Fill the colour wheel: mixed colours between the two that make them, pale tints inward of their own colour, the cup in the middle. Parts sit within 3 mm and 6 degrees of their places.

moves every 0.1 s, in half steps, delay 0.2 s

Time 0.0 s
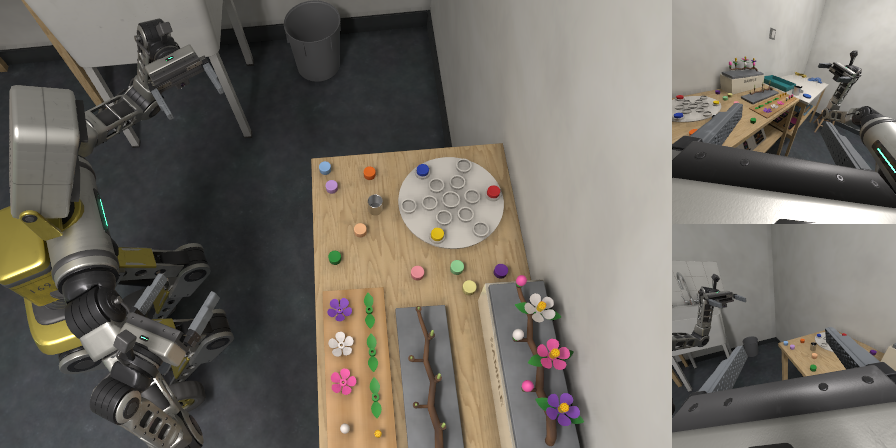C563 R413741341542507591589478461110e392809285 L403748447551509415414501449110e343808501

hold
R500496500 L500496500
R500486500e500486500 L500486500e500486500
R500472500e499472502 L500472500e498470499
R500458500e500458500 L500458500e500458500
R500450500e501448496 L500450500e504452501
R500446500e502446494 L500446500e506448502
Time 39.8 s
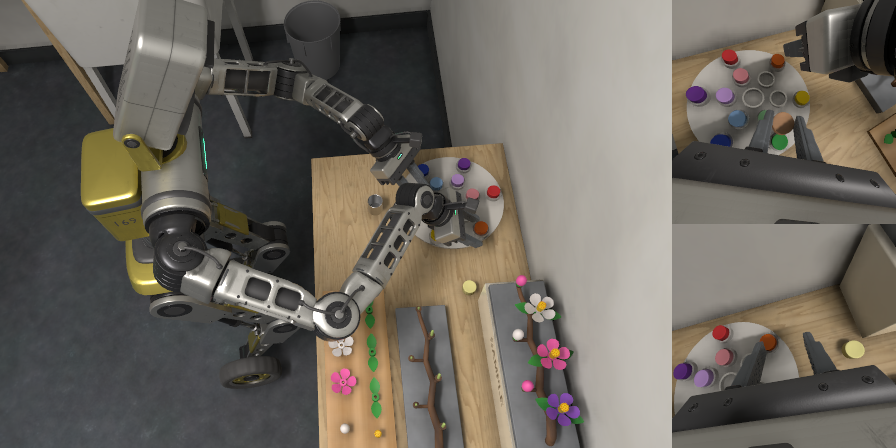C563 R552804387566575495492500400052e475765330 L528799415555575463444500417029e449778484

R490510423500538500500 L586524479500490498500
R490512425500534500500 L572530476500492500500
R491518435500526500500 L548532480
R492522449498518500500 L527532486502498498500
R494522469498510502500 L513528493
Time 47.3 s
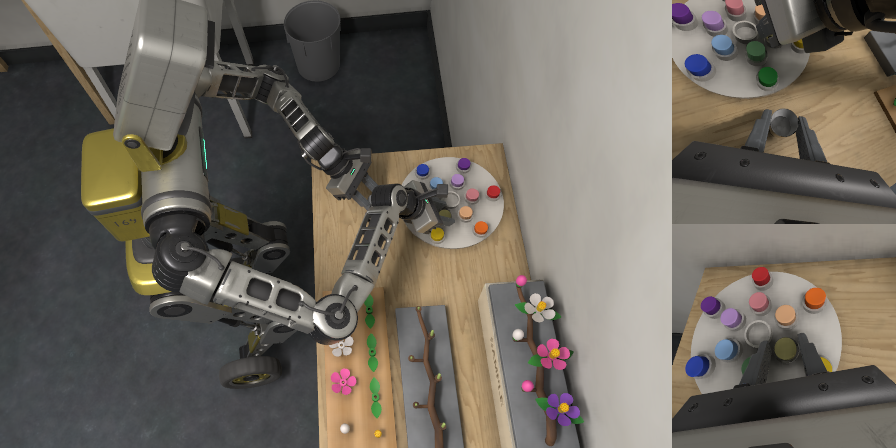C563 R538814409563575520531500405038e474770332 L498812417558575469453500412035e432792494

R480454444500494502540 L576456504500494500500
R468458427500492502540 L600468506500492500500
R454466420500492502531e463470411 L612478507500490500500
R444470423500492502500e455468410 L614488507500490500500
R433476431498492502500 L608498509500490498500
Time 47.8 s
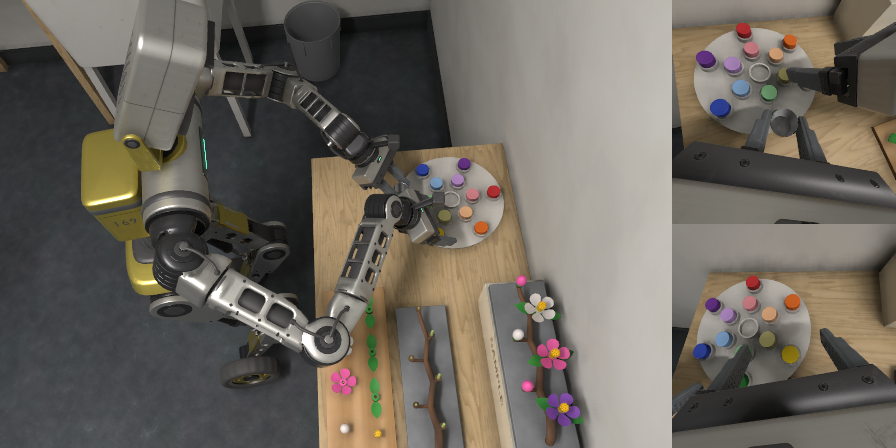C563 R533802396561576523535500406109e471765320 L516802418559576472458500409035e441785489

R425480438498490502500 L600508508500492498500
R422484450500492502500 L578516506500494498500
R427486462500494502500 L552520504
R440490475500496502500 L528520502
R453496484 L514518501
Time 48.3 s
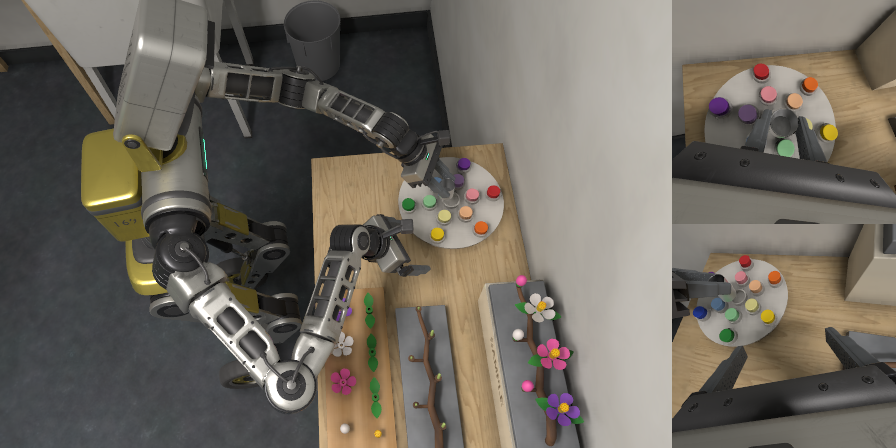C563 R514796379559576527542500409110e457757299 L541803419561576476464500407035e451776477

R467498491500498500500 L504514500
R478498496
hold
R498500500
L500502500
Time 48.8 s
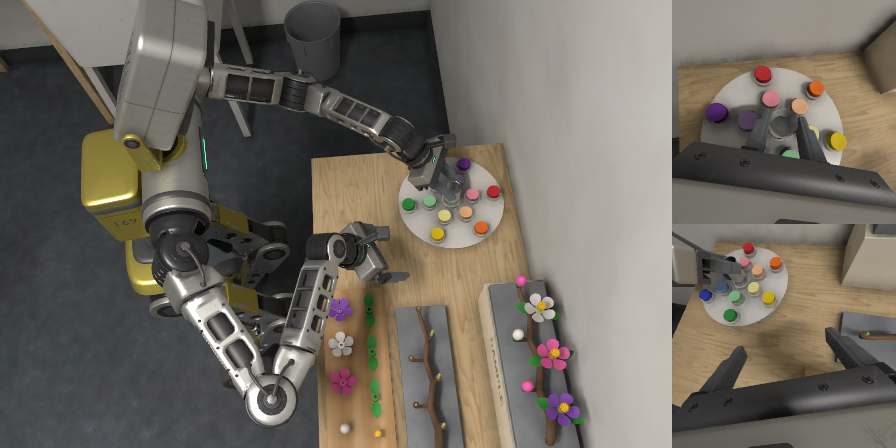C563 R504795376558576528544500410110e450755292 L543806420562575477464500407035e452776475

hold
hold
L500500500
L500504500
L500512500
L498518500
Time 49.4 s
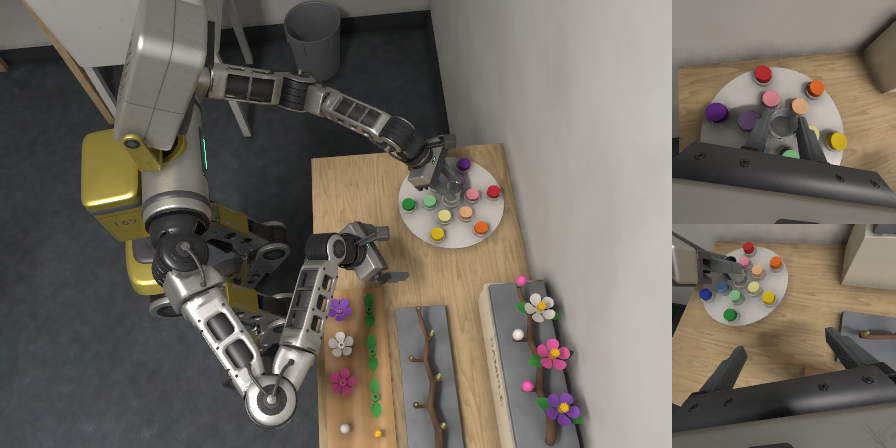C563 R504795376558577528543500410110e450755292 L543807420562575477464500407035e452776475

L498520500
L500516502
L500512502
L500508500
L500506500
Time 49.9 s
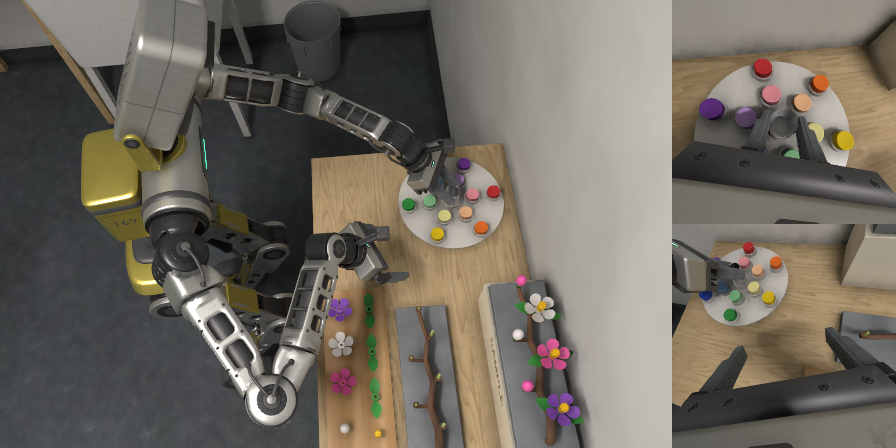C563 R504795376558577528543500410110e450755292 L543811420561575477464500407035e451778475

L500502500500500500510
hold
L500500500
hold
L500494500
L500480500
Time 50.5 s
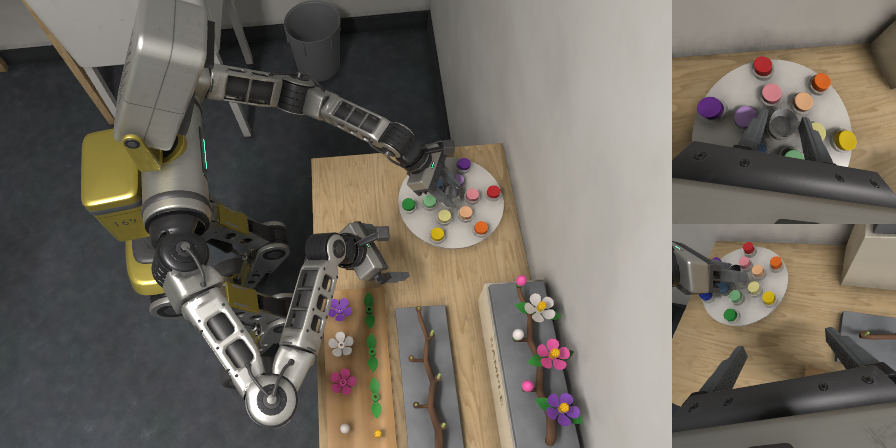C563 R504795376558577528544500410110e450755292 L543812420562575477464500407045e451778475

L490464499
L472454496500504500500
L444452492500510502540
L417458487500516502540
L399468486502518502540e472522544
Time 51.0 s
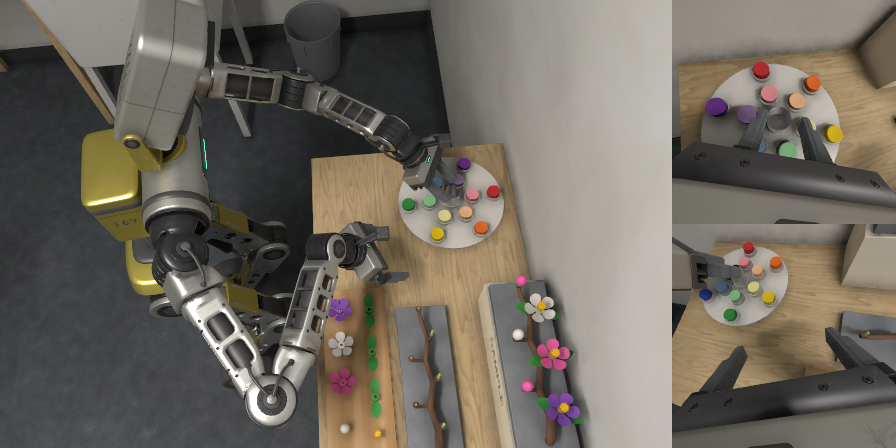C563 R504795376558577528544500410110e450755292 L537803419560575474461500408062e451777479

L391476485502520502525
L393482485502520502500
L397488486500520502500
L409492487500516502500
L429496488500510502500
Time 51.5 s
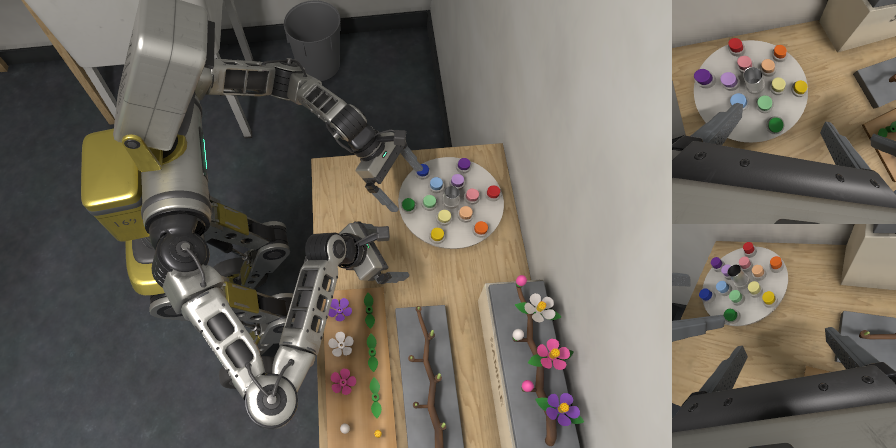C563 R504795376558577528544500410110e450755292 L510796415555576465446500416110e443782490

L450498492
L468498495500502502500
L482498497
hold
hold
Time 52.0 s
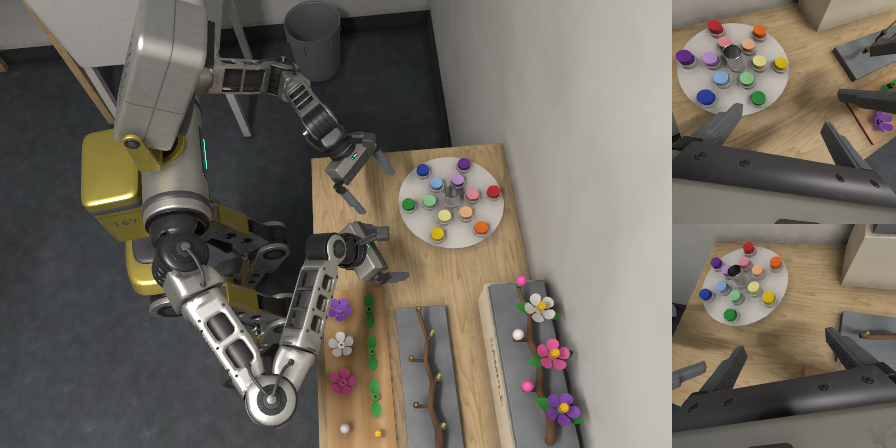C563 R504795376558577528543500410110e450755292 L497795414553576463442500418110e440784493

hold
L500500500
hold
hold
hold
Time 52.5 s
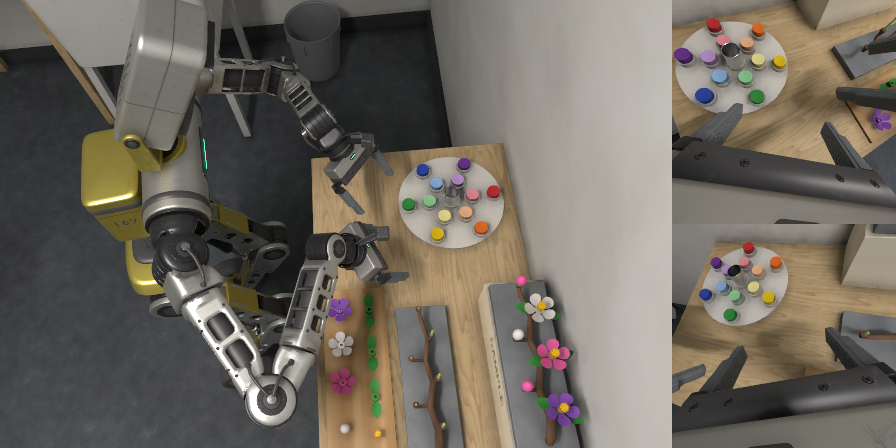C563 R504795376558577528544500410110e450755292 L497795414552577463442500418110e440784493

hold
hold
hold
hold
hold
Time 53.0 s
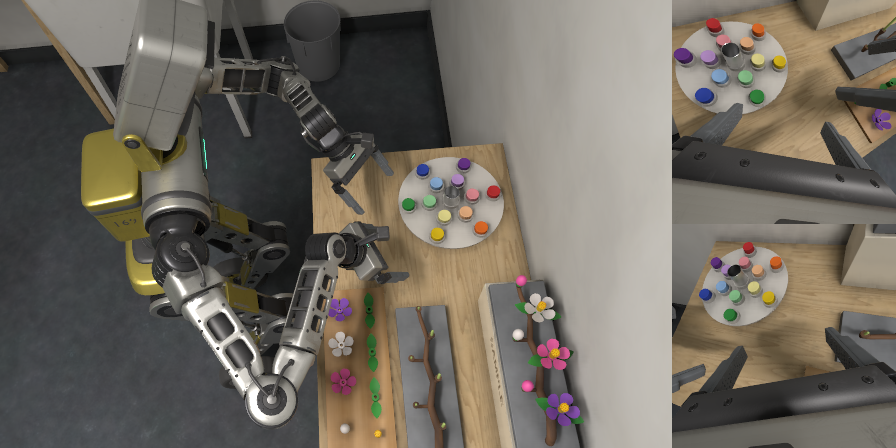C563 R504795376558577528544500410110e450755292 L497795414552577463442500418110e440784493

done
